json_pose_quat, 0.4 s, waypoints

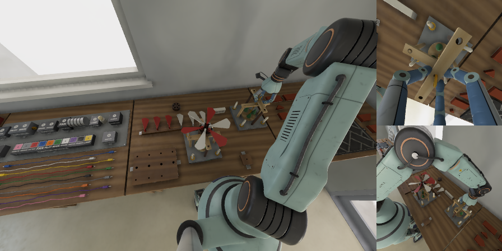R 484 -303 186, 0 5 -100, 0 -100 -5, 24, tips 0 -25 147, 13 11 144, -15 11 144. Base. Camera 35 200 754, 51 -7 -86, -15 -99 0
{"arm": {"position": [0.484, -0.303, 0.186], "rotation": [0.023, -1.000, 0.000, 0.000], "gripper": 0.024, "thumb": [0.000, -0.025, 0.147], "index": [0.013, 0.011, 0.144], "middle": [-0.015, 0.011, 0.144]}, "base": [0.000, 0.000, 0.000]}

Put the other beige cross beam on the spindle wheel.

{"arm": {"position": [0.489, -0.307, 0.185], "rotation": [0.022, -1.000, 0.000, 0.000], "gripper": 0.009, "thumb": [0.000, -0.019, 0.145], "index": [0.012, 0.007, 0.144], "middle": [-0.015, 0.007, 0.144]}}
